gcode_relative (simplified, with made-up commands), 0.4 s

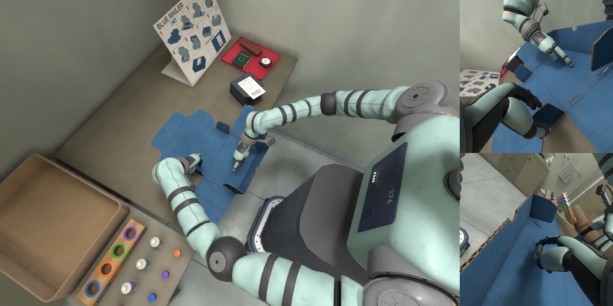R 440 -67 761, -2 -3 -100, 27 96 -4, 0, tips 28 66 80, 24 92 101, 4 34 54. L 571 62 810, 0 0 -100, 1 100 0, 35, tips 13 -15 104, 18 -59 105, 4 -66 105. Base. Camera 354 274 1574, 16 -40 -91, -89 -46 5

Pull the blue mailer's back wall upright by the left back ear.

T2 G91 G1 X0.1 Y-0.2 Z-1.5 A0.0 B0.0 C0.0 S22.4
T2 M100 (thumb) 0.0 -4.5 0.0
T2 M100 (index) 0.0 5.0 0.0
T2 M100 (middle) 0.0 6.1 0.0
